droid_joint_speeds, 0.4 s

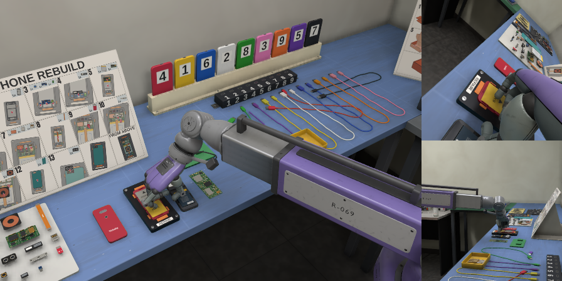R joints 25 85 121 36 -76 -80, 652 -160 13, -1 -1 -100, 65 76 -2, 22, tips 16 19 106, 17 76 104, 6 37 87, -8 32 78, -18 32 70. Torso joints 592. Base. Camera 363 553 851, 18 -75 -63, -96 -26 3

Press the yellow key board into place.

[0.00, 0.06, -0.002, -0.01, -0.05, 0.03, 0.74, 0.000, 0.000, 0.000, 0.001, -0.001, -0.001, 0.000, 0.000, 0.000, 0.000, 0.000, 0.000, 0.000, 0.000, 0.000, 0.001, 0.000, 0.000, 0.000]
